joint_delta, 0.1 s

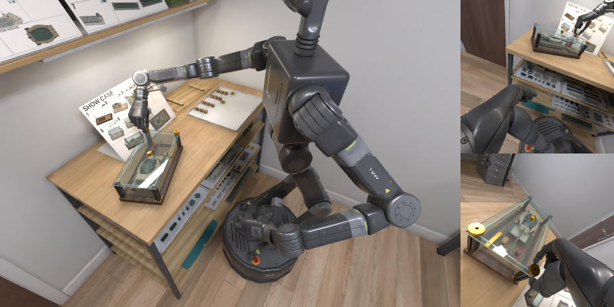R joints 65 28 -58 44 99 -73 -75, 595 -209 127, 3 4 -100, 19 98 4, 18, tips 12 23 124, 19 67 125, 7 45 69, -10 41 62, -22 41 55. L joints -51 27 27 123 86 -63 -6, 153 258 54, -21 -72 -66, -97 9 21, 96, tips 15 12 123, 21 -106 124, 4 -106 125, -13 -107 122, -28 -104 102. Torso joints 395. Base. Camera 286 685 804, -8 -71 -70, -99 10 1

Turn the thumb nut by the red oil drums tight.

R500500500500500500500491t486507500i513493500m500500499r500500500l500500500 B500500500
